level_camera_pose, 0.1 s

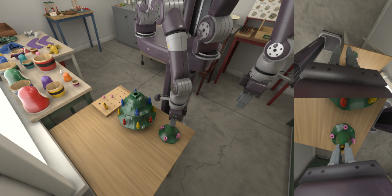R 132 535 377, 0 100 -1, 22 0 98, 15. L 381 378 363, -1 100 1, -57 0 -82, 22. Base. Camera 1429, 1 70 71, 100 -1 0
R533634344500600499522500598015 L595595341499600501443500418022 B500500500

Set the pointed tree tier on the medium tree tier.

R533631344500600499522501598000
